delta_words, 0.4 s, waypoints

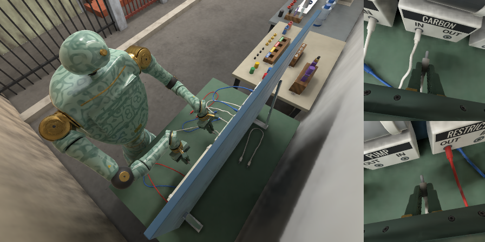R -28 973 306, 37 88 -30, -64 1 -77, 13. L 130 975 501, 38 88 -29, -63 2 -77, 13. Base. Camera 1859, -5 86 51, 100 6 0

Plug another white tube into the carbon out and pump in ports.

R right 9 down 20 near 6 tipaway 0 close 13 L right 6 down 17 near 6 tipright 1 close 12 B500500500
